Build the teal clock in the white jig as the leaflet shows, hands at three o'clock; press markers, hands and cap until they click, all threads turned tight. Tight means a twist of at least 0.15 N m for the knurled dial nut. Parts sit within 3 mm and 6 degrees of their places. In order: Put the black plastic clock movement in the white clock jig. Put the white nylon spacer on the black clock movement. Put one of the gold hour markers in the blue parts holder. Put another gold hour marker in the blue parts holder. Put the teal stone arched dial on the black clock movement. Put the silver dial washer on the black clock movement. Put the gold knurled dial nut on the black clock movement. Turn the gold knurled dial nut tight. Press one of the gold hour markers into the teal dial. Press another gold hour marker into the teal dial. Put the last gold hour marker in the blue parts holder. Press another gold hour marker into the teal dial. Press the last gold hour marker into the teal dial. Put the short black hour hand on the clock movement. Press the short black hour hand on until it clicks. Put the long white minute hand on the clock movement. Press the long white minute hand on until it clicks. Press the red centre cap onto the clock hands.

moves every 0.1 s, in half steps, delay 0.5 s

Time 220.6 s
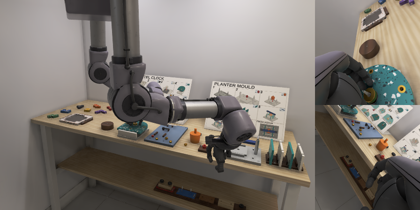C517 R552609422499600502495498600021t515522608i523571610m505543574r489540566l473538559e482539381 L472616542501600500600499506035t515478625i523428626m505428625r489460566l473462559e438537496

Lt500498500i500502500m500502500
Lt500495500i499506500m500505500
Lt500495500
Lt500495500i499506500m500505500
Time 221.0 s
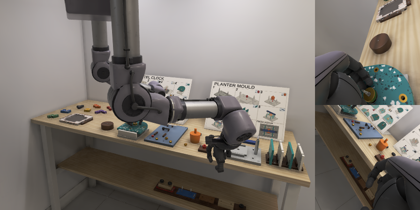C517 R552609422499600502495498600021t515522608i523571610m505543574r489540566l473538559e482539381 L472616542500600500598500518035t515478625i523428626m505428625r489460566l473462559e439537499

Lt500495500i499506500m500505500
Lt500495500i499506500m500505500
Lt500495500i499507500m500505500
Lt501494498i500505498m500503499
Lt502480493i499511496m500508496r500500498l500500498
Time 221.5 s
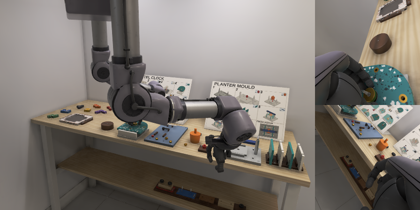C517 R552609422499600502495498600021t515522608i523571610m505543574r489540566l473538559e482539381 L472616542500600500598500518025t515473625i522434626m505434625r489460566l473462559e439537499

Lt504468486i499516493m500514493r500500497
Lt504466485i499518493m500515492l500500497
Lt503474490i499514495m500512495r500500497
Lt502478491i499513495m500511495r500500497l500500498
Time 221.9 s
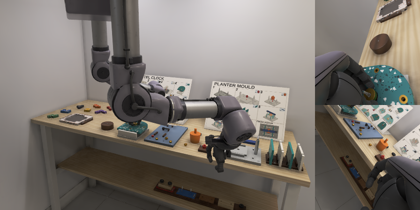C517 R552609422499600502495498600021t515522608i523571610m505543574r489540566l473538559e482539381 L472616542500600500598500518019t515471625i522437626m505437626r489460566l473462559e439537499

Ll500500498
Lr500500497l500500498
L500500500500502500500
L500500500500520500500t502477492i499512496r500499497l500499498
L500500500500544500500
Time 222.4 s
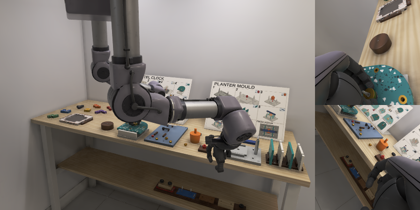C517 R552609422499600502495498600021t515522608i523571610m505543574r489540566l473538559e482539381 L472616542500600500598500518016t515469624i522438625m505437625r489460562l473462556e439537499

L501500498500572500500
L501500498500594500500t502473490i499514495m500512495r500499499l500499498
L501500498501602498500t503470488i499516495m500513494
L499500497501604498500t503467486i499517494m500515493r500499499
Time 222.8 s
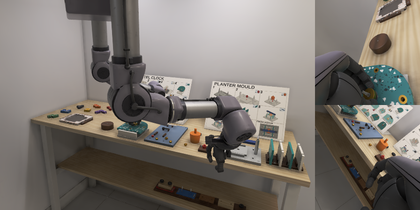C517 R552609422499600502495498600021t515522608i523571610m505543574r489540566l473538559e482539381 L472616542500600500599500512017t515469624i522438625m505438625r489460558l473462554e439537498

L498500499503604499500r500499499l500499499
L498500499501604498500r500499499
L497500498501608498500
L497500498501606498500
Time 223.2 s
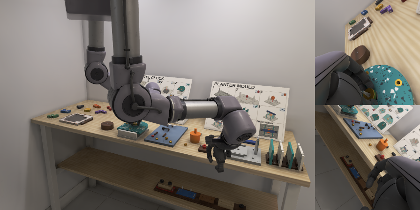C517 R552609422499600502495498600021t515522608i523571610m505543574r489540566l473538559e482539381 L472616542500600499587499451016t515469624i522438625m505438625r488458557l472461552e432538487

L497500498500606500500
L496500500500606500500
L496500500499604497500
L495500501499600497500
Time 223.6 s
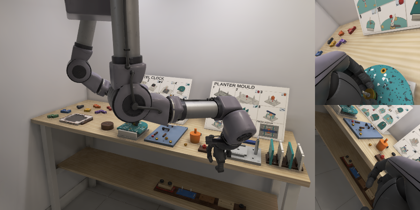C517 R552609422499600502495498600021t515522608i523571610m505543574r489540566l473538559e483539381 L472616541500600500528500404016t514469624i522439625m505438625r488457556l472460551e415533480

L496500502498590499500
L496500502500574500500
L496500502500564500500
L495500504500564500500
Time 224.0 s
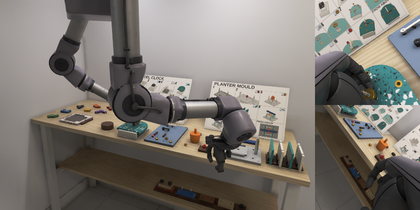C517 R552609422499600502495498600021t515522608i523571610m505543574r489540566l473538559e483539381 L472616541500600500454500411016t514469624i522439625m505438625r488457556l472460551e400526485

L495500504500566500500
L498500503499566502500
L498502503499570502500
L498502503499578502500
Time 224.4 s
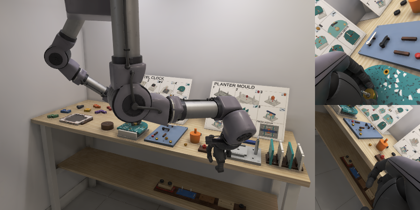C517 R552609422499600502495498600021t515522608i523571610m505543574r489540566l473538559e482539381 L472616541500600500410500457016t514469624i522438625m505438625r488457556l472460551e394521495

L498502503499586502500
L498500503499592502500
L500500504498600499500
L500500504498606499500
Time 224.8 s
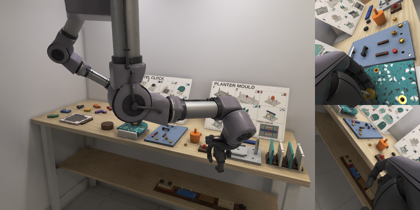C517 R552609422499600502495498600021t515522608i523571610m505543574r489540566l473538559e482539381 L472616541500600501400500506016t515469624i522438625m505438625r488457556l472460551e394516510

L501500503499606502500
L502500504501608503500
L502500504499606502500
L503500502500604500500
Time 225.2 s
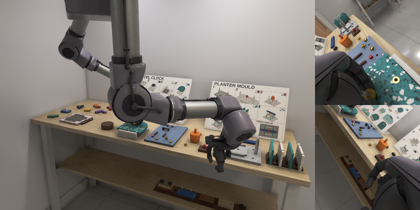C517 R552609422499600502495498600021t515522608i523571610m505543574r489540566l473538559e482539381 L472616541500600500421500561016t514469624i522439625m505438625r488457556l472460551e402516524

L503500502502604501500
L503500502501604503500
L503500502501604503500
L503500499502582501500
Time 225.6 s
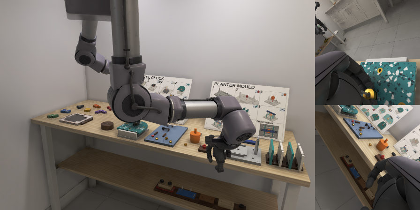C517 R552609422499600502495498600021t515522608i523571610m505543574r489540566l473538559e482539381 L471616542501600500487500599016t514469624i522439625m505438625r488457556l472460551e419524524

L503500499502562501500
L503500499502532501500t505468485m500516492
L503500499502512501500
hold
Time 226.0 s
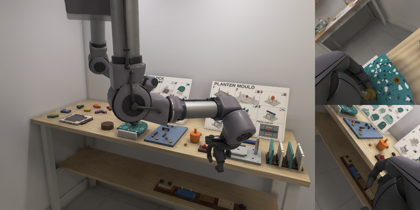C517 R552609422499600502495498600021t515522608i523571610m505543574r489540566l473538559e482539381 L472616542501600499559500581016t514469624i522439625m505437625r488457556l472460551e435532515

Lt504471488i499515494m500514493
Lt502481494i499510497m500509496
Lt501493498i500504499m500503499
Lt500501500i500499500m500499500
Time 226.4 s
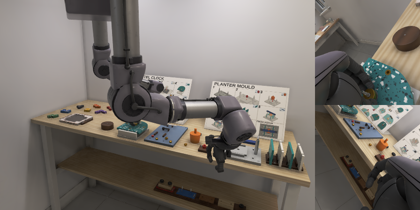C517 R552609422499600502495498600021t515522608i523571610m505543574r489540566l473538559e482539381 L472616542500600500579500561016t515469624i522438625m505438625r488457556l472460551e438535509

hold
L500500500i500499500
Lt500500499m500500499
Lt500502500i500497500m500498500
Lt500506500i501492500m500493500r500501503l500501502
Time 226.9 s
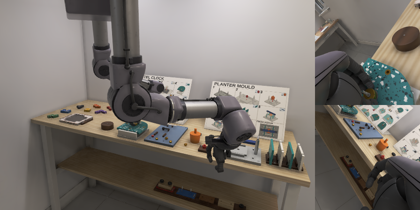C517 R552609422499600502495498600021t515522608i523571610m505543574r489540566l473538559e482539381 L472616542500600500579500561019t515470624i522437626m505436625r488457556l472460551e439535509

Lt500508500i501490499m500491500r500501505l500501504
Lt500506500i501491499m500495500r500501505l500501505
Lt500502500i500497500r500501506l500501505
Li500501500r500501505l500501504
L500500500500496500500r500501504l500501504
L500500500500478500500i500502500
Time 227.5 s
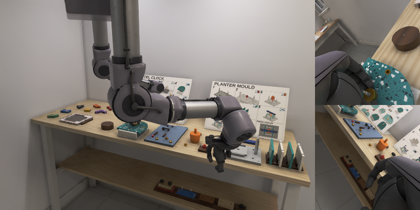C517 R552609422499600502495498600021t515522608i523571610m505543574r489540566l473538559e482539381 L472616542500600500579500561028t515474624i522432626m505431625r488458557l472461552e438535509

L500500500500456500500r500501501
L497500501500430500500i500499500
L497500501498408499500t500495500i500501500m500503500l500500499
L497500501498398499500t501491499i500503500m500505499r500500497l500500497
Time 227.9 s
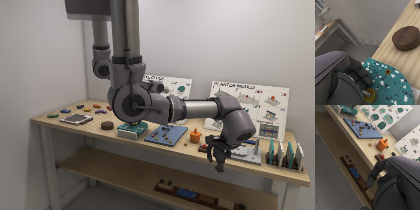C517 R552609422499600502495498600021t515522608i523571610m505543574r489540566l473538559e482539381 L472616542500600500579500561036t515478624i523427625m505428625r489459564l473462558e438534509

L498500499498396499500t501490499i500504500
L499500497499396497500t501495499i500504500m500502499r500500497
L501500498499396497500t500501500i500501500m500499500r500500497l500500498
L499500497499396497500t499509501i500496500m500496501r500500503l500500503
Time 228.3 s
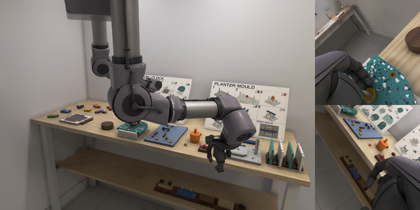C517 R552609422499600502495498600021t515522608i523571610m505543574r489540566l473538559e482539381 L472616542500600501549500587035t515478624i523428625m505428625r489460566l473462560e432531518

L499500497499396497500t499509501m500496501r500500504
L498500499499396497500t500506501i500495501
L498500499499394497500
L499502497501402498500i500499500
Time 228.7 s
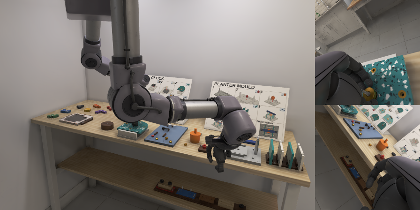C517 R552609422499600502495498600021t515522608i523571610m505543574r489540566l473538559e483539381 L472616542499600501474499597023t516470623i522432625m505433624r489460562l473462557e415522525

L501502498501410498500
L501502498501420498500
L501500498503428499500
L502500497503434499500i500501500
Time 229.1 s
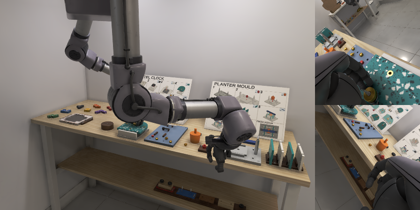C517 R552609422499600502495498600021t515522608i523571610m505543574r489540566l473538559e483539381 L472616542499600500415499552035t515478624i523428625m505429625r489460566l473462560e399515522

L502500497503434499500
L502500497503436499500
L502502497503434499500
L503502499503430499500
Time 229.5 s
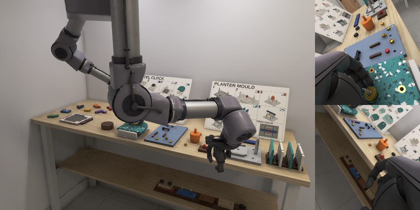C517 R552609422499600502495498600021t515522608i523571610m505543574r489540566l473538559e482539381 L471616542499600498401499490035t515478624i523428625m505429625r489460566l473462560e393517507

L503502499503416499500
L503500499503404499500
L503500499502398501500
L503500499502396501500
